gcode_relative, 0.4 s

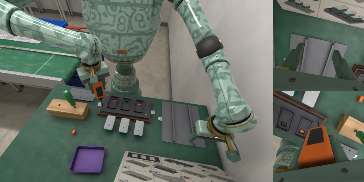R 368 -89 203, 1 -1 -100, 52 -85 1, 42. L 563 348 142, -1 0 -100, -13 -99 1, 60. Base. Camera 736 70 636, -64 3 -76, -2 100 5

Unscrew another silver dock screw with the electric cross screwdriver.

T1 G91 G1 X2.9 Y20.5 Z26.3 A0.0 B0.0 C0.0 S31.9
